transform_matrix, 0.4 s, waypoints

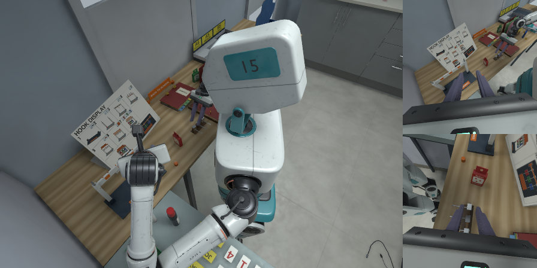R 302 -315 77, 25 43 -86, 88 -47 2, 36. L 373 115 416, 35 -61 -71, -87 -50 0, 38. Base. Camera 106 470 1012, 13 -59 -79, -99 -15 -5
right matrix: 0.402 0.880 0.253 0.302 0.766 -0.475 0.434 -0.315 0.502 0.020 -0.865 0.077; gripper: 0.036
left matrix: 0.351 -0.868 0.352 0.373 -0.614 -0.497 -0.613 0.115 0.707 -0.001 -0.707 0.416; gripper: 0.038
base: 0.000 0.000 0.000

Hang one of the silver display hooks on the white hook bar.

right matrix: 0.408 0.883 0.233 0.309 0.762 -0.470 0.446 -0.302 0.503 -0.005 -0.864 0.040
left matrix: 0.351 -0.868 0.352 0.373 -0.614 -0.496 -0.613 0.115 0.707 -0.001 -0.707 0.417
